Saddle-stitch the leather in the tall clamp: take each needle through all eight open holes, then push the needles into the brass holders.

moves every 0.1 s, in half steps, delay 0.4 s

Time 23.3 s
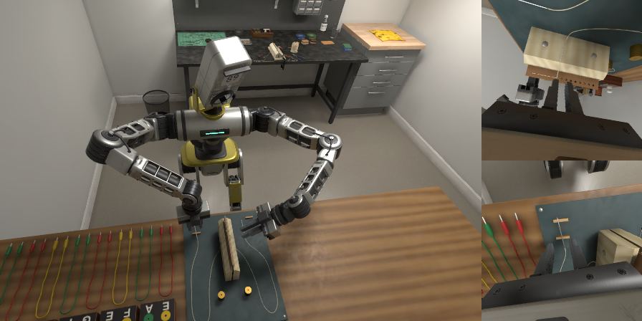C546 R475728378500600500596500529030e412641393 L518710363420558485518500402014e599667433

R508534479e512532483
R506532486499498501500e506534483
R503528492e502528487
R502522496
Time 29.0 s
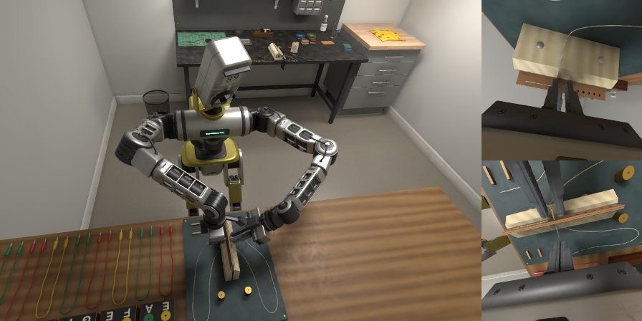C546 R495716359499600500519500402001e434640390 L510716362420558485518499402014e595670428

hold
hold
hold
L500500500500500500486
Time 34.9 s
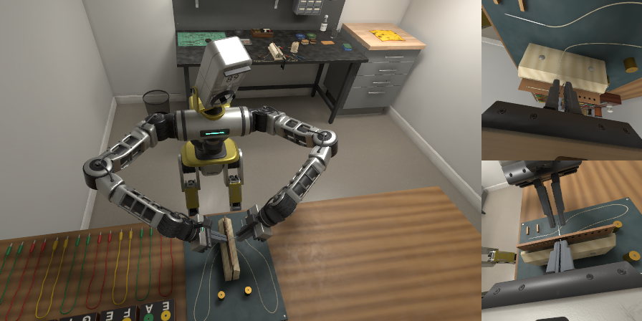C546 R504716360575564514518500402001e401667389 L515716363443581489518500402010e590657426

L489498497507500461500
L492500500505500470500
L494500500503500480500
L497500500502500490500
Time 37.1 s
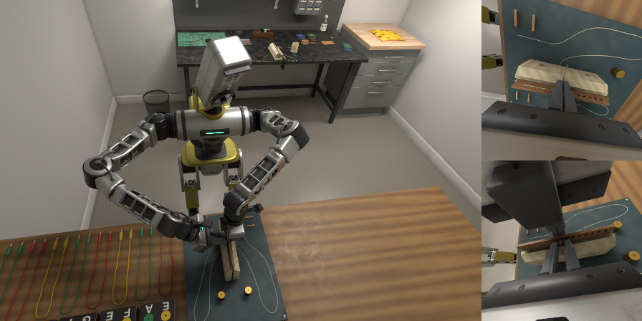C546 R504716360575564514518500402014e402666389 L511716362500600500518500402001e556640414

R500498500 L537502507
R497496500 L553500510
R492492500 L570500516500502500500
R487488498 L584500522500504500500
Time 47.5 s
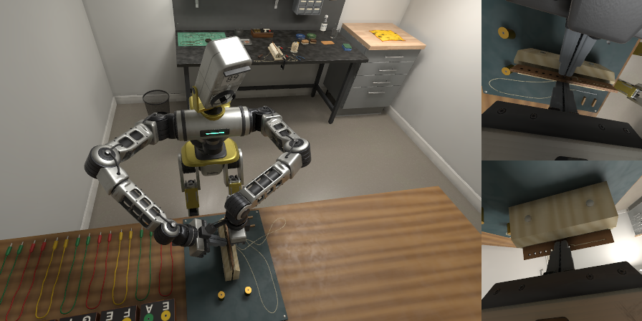C546 R504716357580557515482500598001e408654389 L511716359499600500482500598001e562655410

hold
hold
R499500501 L500500500499500501500
R497500500 L500500500498500507500
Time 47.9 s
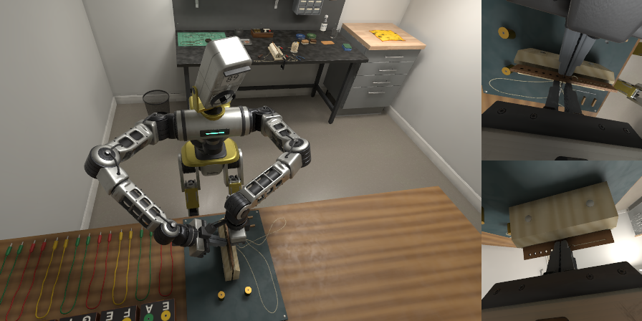C546 R504716357580557515482500598001e408654389 L511716359499600500482500598010e562655410

R493500498 L500500500497500514500
R490500498 L500502500496500523500
R489500497 L500500500495500532500
R489500497 L500500500492500541500
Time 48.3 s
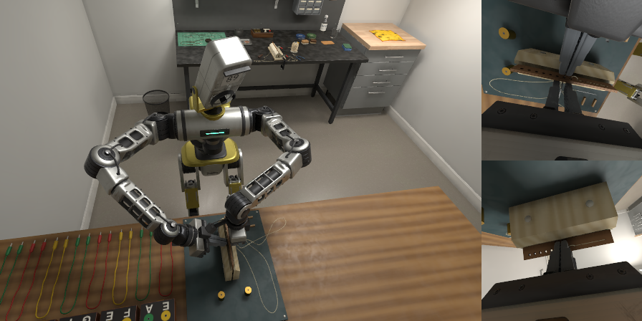C546 R504716357581557515482500598001e408654389 L511716359498600499482500598010e562655410

R490500498 L499500501491500546500
R489500500 L497500500493500548500
R487500498 L499500499490500548500
R489500497 L499500499490500548500
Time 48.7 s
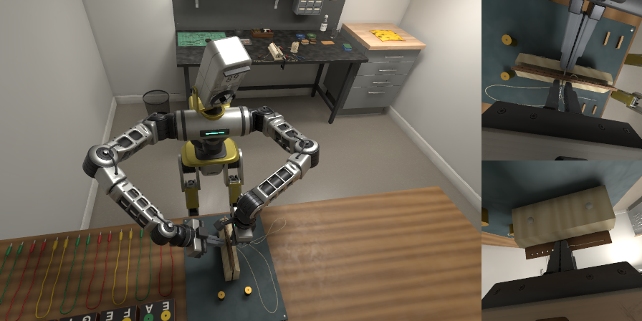C546 R502716357581557515482500598001e407654389 L511716359478597496482500598010e571658413

R489500497 L497500500492500544500e540548531
R489500497 L497500500495500535500
R490500498e489508502 L499498499495500527500
R493500498e490510501 L500500500497500517500
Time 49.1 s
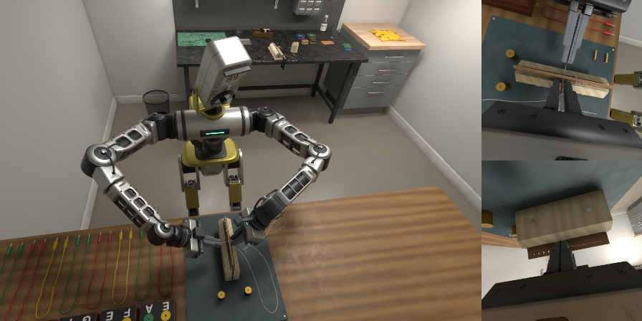C546 R499716356581557515482500598001e405654390 L511716359445583489482500598010e585668420

Re493508501 L500500500500500508500
R497500500 L500500500500500503500
hold
hold
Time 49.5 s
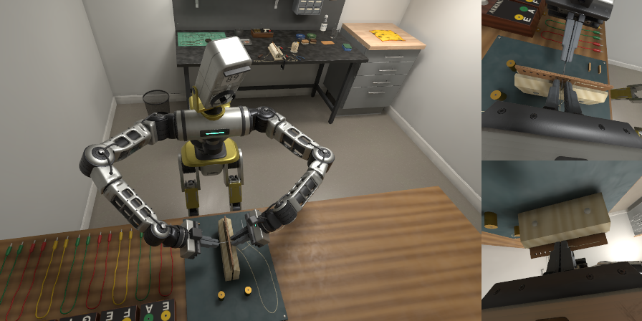C546 R497716356580557515482500598001e403655391 L511716358426566486482500598010e592677425

hold
hold
L500500500500500500489
hold
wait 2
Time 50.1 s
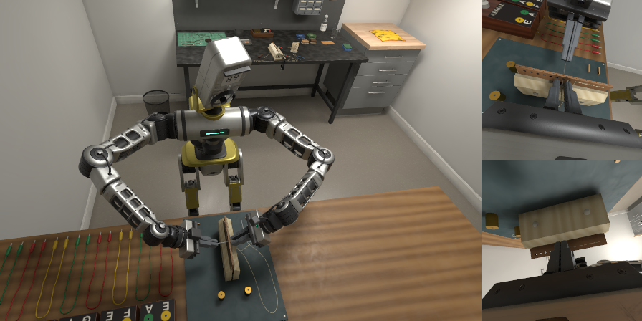C546 R496716356581557515482500598001e402656391 L511716359425564486482500598010e593679426

hold
hold
hold
R500500500500500500510
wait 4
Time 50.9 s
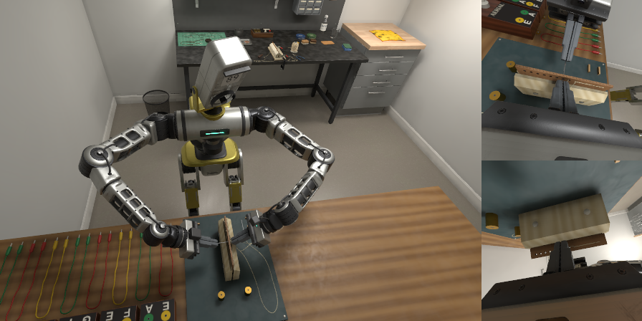C546 R496716356580557515482500598001e402656391 L511716359425564486482500598001e593679426

hold
R500500500500500503500
R503500500498500507500
R504500502495500515500
R507502502495500527500e530464500
R510502502493500537500
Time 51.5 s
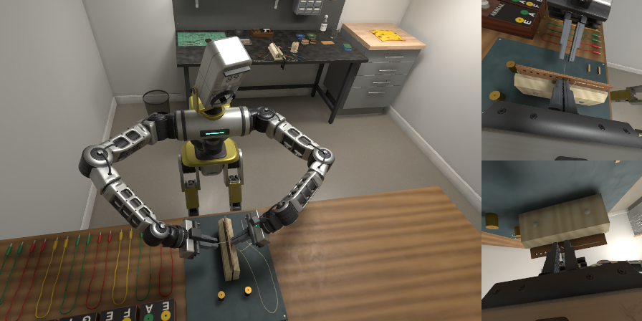C546 R496716356580558515482500598011e402656391 L511716359425564486482500598001e593679426

R511500500492500544500e564446501
R511500503490500551500e574450502 L500500500
R511500503490500553500e583456504
R513500502490500553500e589464507
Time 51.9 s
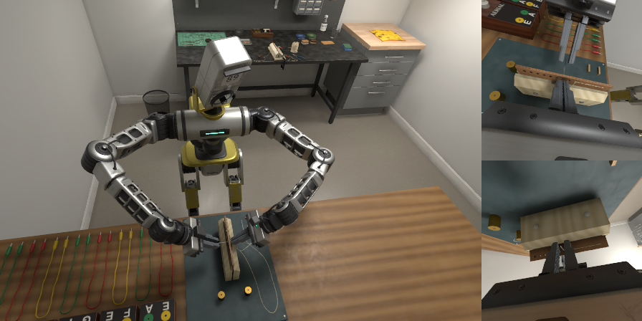C546 R498716356571570513482500598011e406651391 L511716359425564486482500598001e593679426

R513500502488500552500e590478506
R513500502490502548500e583492507
R513500502493502539500e572504504
R510500502495500530500e554508502
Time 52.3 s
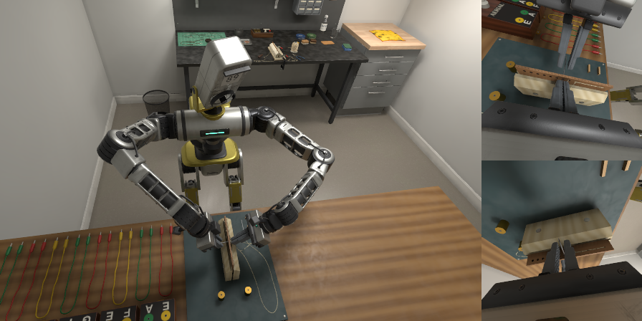C546 R500716356539592508481500598011e422639391 L511716358425564486482500598001e592679426

R506500500497500520500e534508501
R501500501498500510500
hold
R500500500
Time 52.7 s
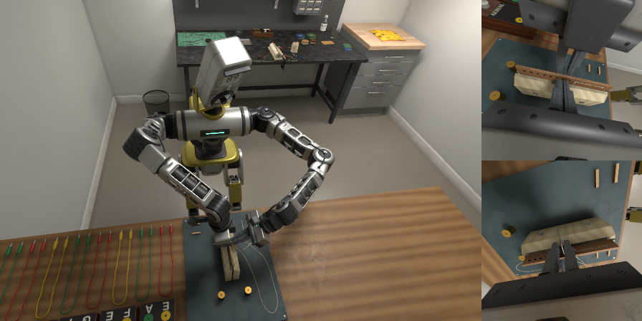C546 R503716357507600501482500598011e440637392 L511716358425564486482500598001e592679426

hold
hold
R500500500500500500489
hold
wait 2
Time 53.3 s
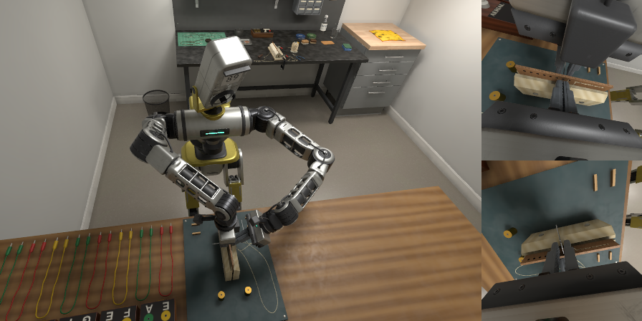C546 R503716357500600500482500598011e445638392 L511716358425564486482500598001e592679426

hold
hold
L500500500500500500513
hold
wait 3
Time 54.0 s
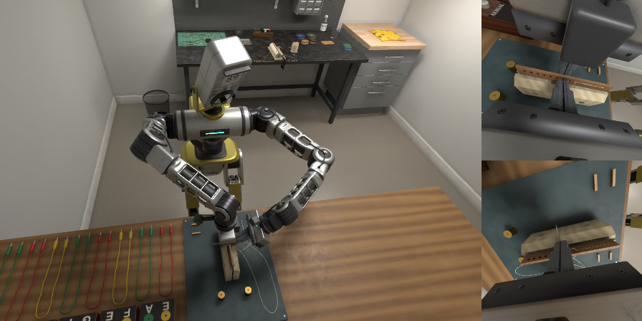C546 R503716357500600500482500598001e445638392 L511716358425564486482500598001e592679426

hold
R494500500
R483500497
R466500493 L500498500
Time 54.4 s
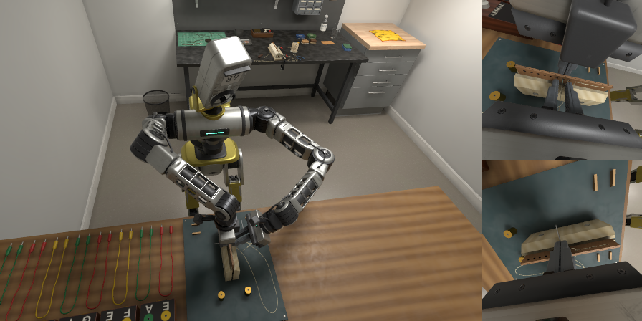C546 R503716357500600500482500598001e445638392 L511716358425564486482500598014e592679426

R448502491 L503496500
R430500489500498500500e431506491 L507492502
R415498489500496500500e414510493 L511488503
R401500491500492500500e401514497 L514486503503498500500
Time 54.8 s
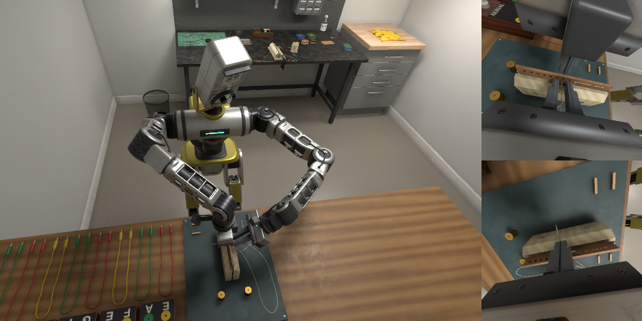C546 R501716357500600500482500598001e443638392 L511716358425564486482500598014e592679426

R388500495500488500500e392512508 L514484503507494502500
R378500499501486501500e386520516 L510486502514490503500
R376500499501484501500e389526525 L507488502520484503500
R377500498500484500500e392536531 L506490500525478504500
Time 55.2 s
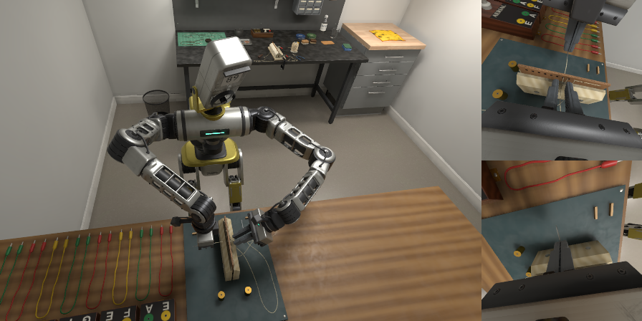C546 R484716354500600500479500598001e429638391 L513714359425564486481500598014e593678427

R377500498500486500500e400534539 L504490499530474505500
R377500498501486501500e411532545 L504490499531474507500
R378500499500486503500e416542548 L506492500531474507500
R378500499499486501500e425540551 L506490500531474507500
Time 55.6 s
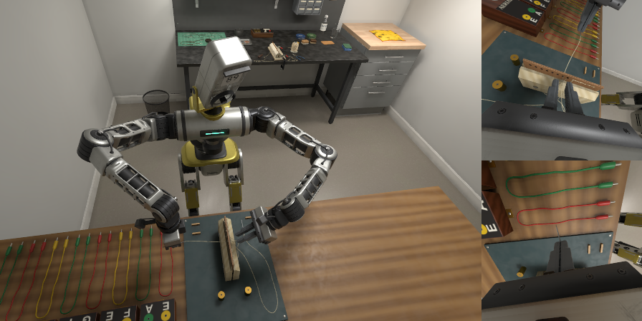C546 R458716354500600500468500595001e404642395 L515711359425565486472488595014e595676428

R376500499500486500500 L504488499530474505500
R377498498501486501500 L504490499530474505500
R378500496501484501500 L504490499531472507500
R378500496500484500500 L504490499531472507500
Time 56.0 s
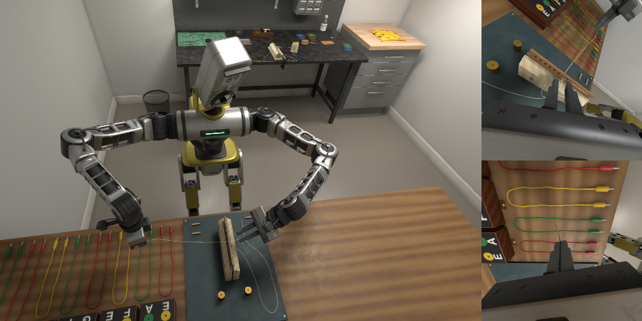C546 R430716354500600500458500591001e383651405 L516709359425564486455465582014e595674428

R377500498499486501500 L506490500532474505500
R376500499499486501500 L506490500532474505500
R377500498501484501500 L504490499530474505500
R377500498501484501500 L504490499530474505500
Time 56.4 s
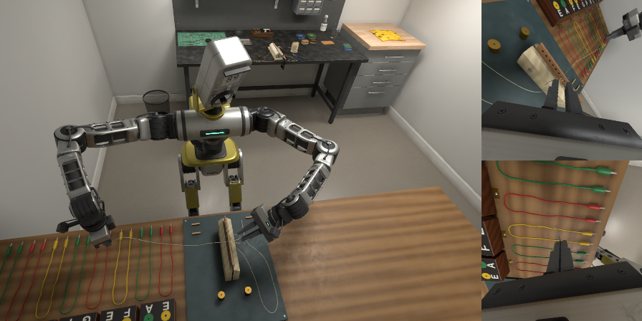C546 R403716353500600500448500585001e371658416 L517706359425564486442445560014e595671429

R377500498500484500500 L504490499531474507500
R380500498499484501500 L506490500531474507500
R383500498500486503500 L506490500530476505500
R398500497500488503500 L503492500527478505500
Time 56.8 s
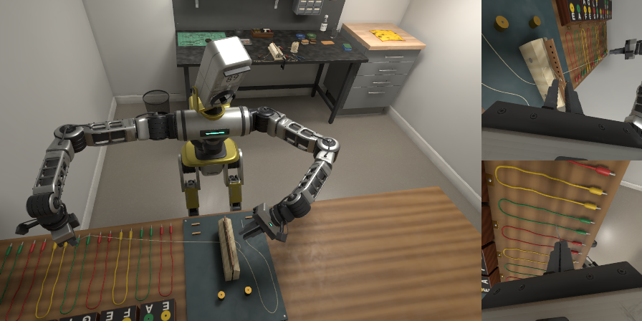C546 R376716353500600500439500579001e365664424 L518704359425565486435432533014e595668429

R419500496499492501500 L501494499523482504500
R442498497499496501500 L503494500516486502500
R461498496 L501496501510492502500
R476500498 L500498500504496502500
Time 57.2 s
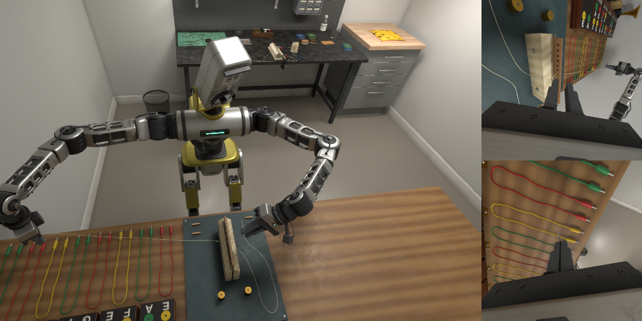C546 R349716353501600500431500572001e365665424 L519702359425564486435424503014e596665429

L500500500501498501500
L500500500
hold
hold
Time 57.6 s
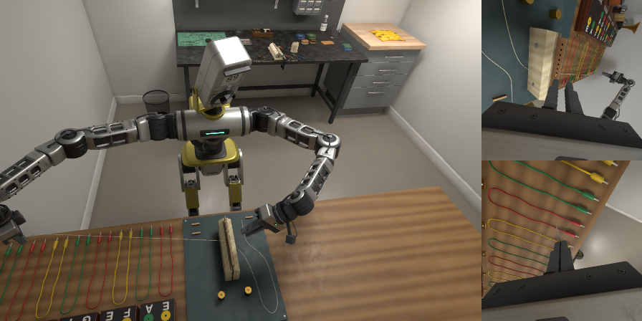C546 R338715353500600500429501570001e368664419 L519701359425564486437424489014e595664430

R510500499501494501500 L500502500503498500500
R524500499500486500500 L497504500508494500500
R548500499500474500500 L497506500517486503500
R574500499500464500500 L499508499522480506500
R599498497500452500500e486500526 L499510499529474508500e499492501
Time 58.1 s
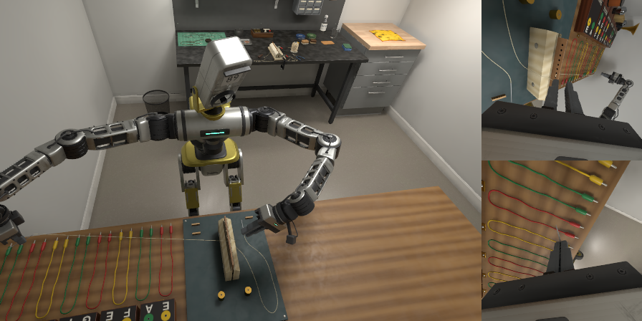C546 R337716353500600500429501570001e369664418 L519701359425564486437423488014e596664430

R616498498500442500500e491496517 L497512497534470510500e496490498
R625500498500438500500 L494512497536470510500
R627500498501438499500 L497514497538470511500
R627500498501438499500 L497514497538470511500
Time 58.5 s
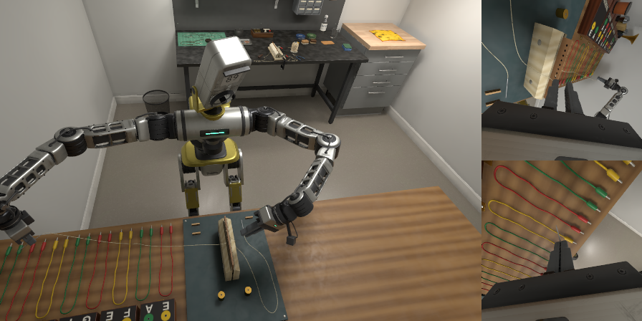C546 R347716353500600500417500556001e366665422 L519702359424564486441424474014e595664429

R630500498501436499500 L497514497536470510500
R629498497500436497500 L497514497538470508500
R627500498500436497500e530472461 L497514497538470508500
R627500498499438499500e537470454 L496514498536470510500
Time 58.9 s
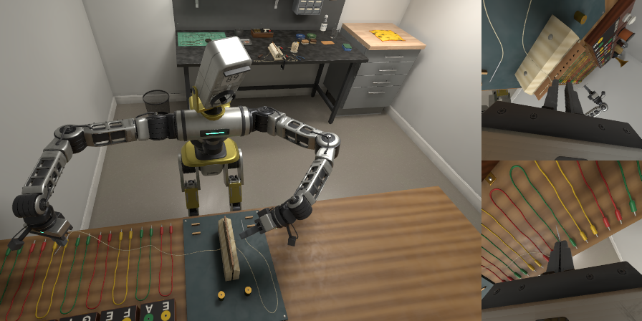C546 R374715352500600500401500514001e365664424 L518705358423562486456432441014e595663429

R627498498500438500500 L496512498538470511500
R626500500501438499500 L497512497538472511500
R626500497501438499500 L497514497536472510500
R627500498499436499500 L496514498536472510500
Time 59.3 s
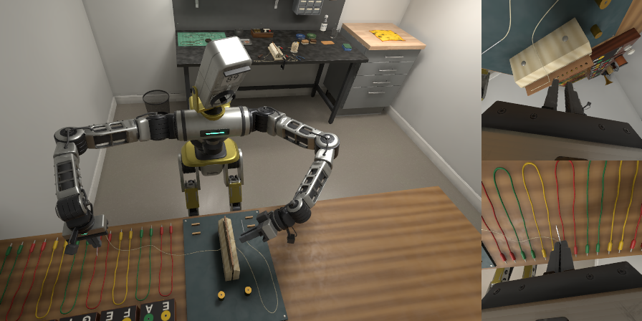C546 R402715352500600500406500465001e370660416 L518708357422561486477451416014e594662428

R627498498499436499500e574482447 L496512498536474510500
R625498498501438499500e584482449 L492512497528480507500
R625500498500438500500 L486512497518486505500
R626500497499438499500 L483512497510492502500
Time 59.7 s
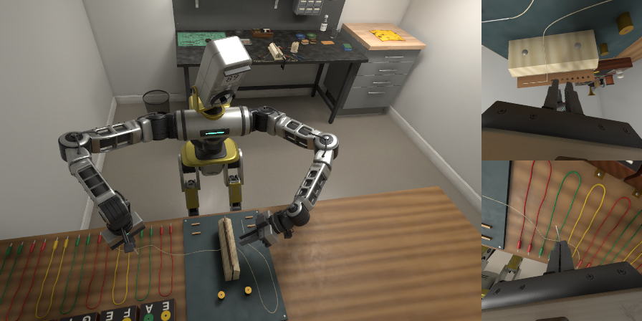C546 R430715351500600501433500426001e382656404 L517711357420559485501476403014e593662427

R625498498499440499500 L482510498
R616500501499450499500 L484508498
R602502503500462500500 L487506498
R582502505500478500500
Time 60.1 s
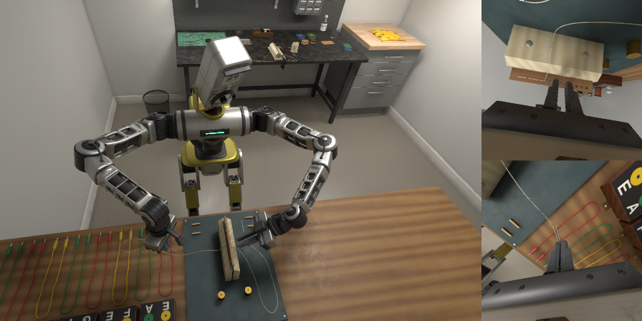C546 R458715351500600500476500403001e400652392 L515714356419557485517498401014e591662426

R563502509499492499500
R546502509500498497500e538496500 L500500500
R532502505
R516500502
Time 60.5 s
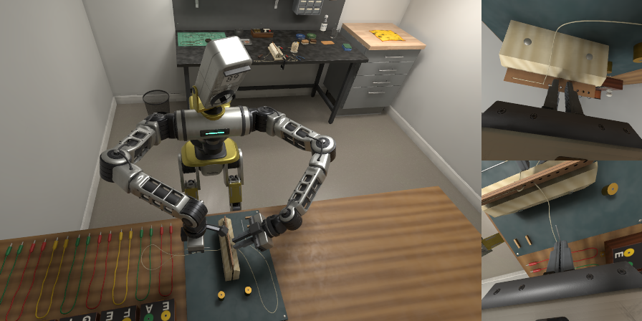C546 R484715351500600500514500401001e421654386 L511716356420558485518500402014e590662424

R504500502
hold
hold
hold
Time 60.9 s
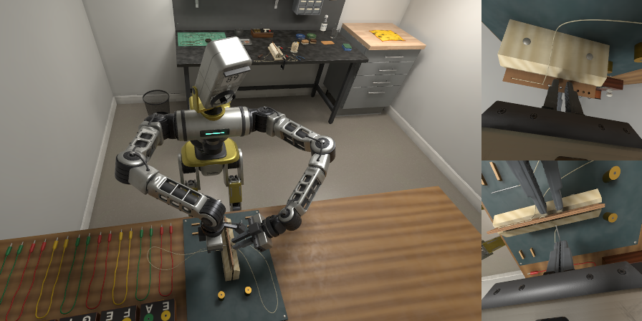C546 R495716352501600500519500402001e431654385 L511716356420558485518499402014e589663424

hold
R503500500
R507500502499500501500
R508500503
R510500502
R510500502
R510500502
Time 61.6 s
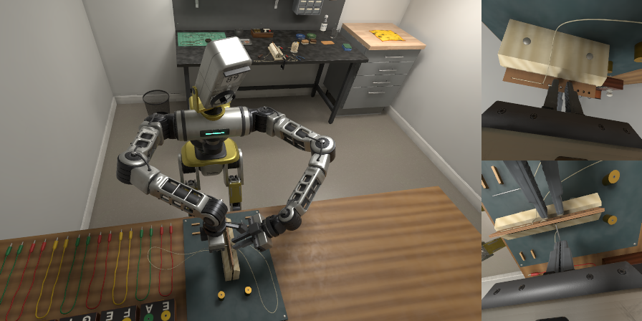C546 R496716353501600500518500402001e431654385 L511716356420558485518499402014e589663424

R510500502
R510500502
R510500502
R510500502
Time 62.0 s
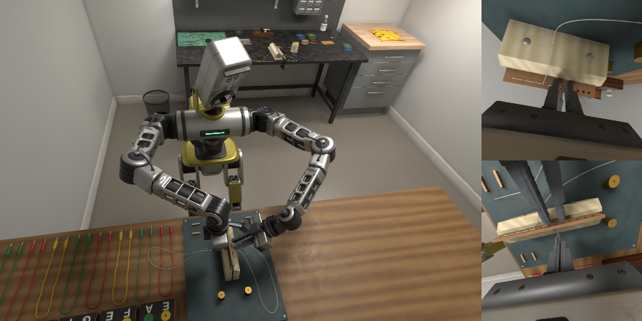C546 R498716353500600500518500402001e433654385 L511716356420558485518499402014e589663424

R510500502
R510500502
R511500503
R511500503
